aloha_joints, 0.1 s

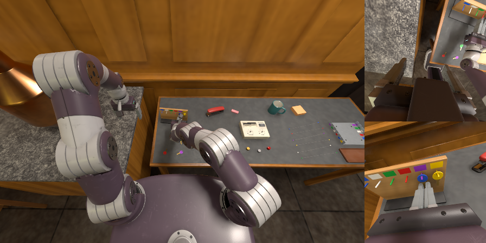R joints -33 75 45 36 50 -47 160, 611 21 72, 90 -8 -43, -10 -100 0, 5. L joints 12 27 9 103 0 41 -12, 450 273 311, 0 0 -100, 0 -100 0, 94. Torso joints 847. Camera 15 2 910, 56 0 -83, 1 -100 0
[0.211, 0.474, 0.160, 1.800, 0.001, 0.708, -0.211, 1.00, -0.580, 1.308, 0.780, 0.633, 0.878, -0.820, 2.791, 0.05, 0.847]

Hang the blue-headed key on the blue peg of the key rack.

[0.211, 0.473, 0.160, 1.801, 0.001, 0.707, -0.212, 1.00, -0.594, 1.268, 0.817, 0.659, 0.877, -0.840, 2.811, 0.00, 0.847]
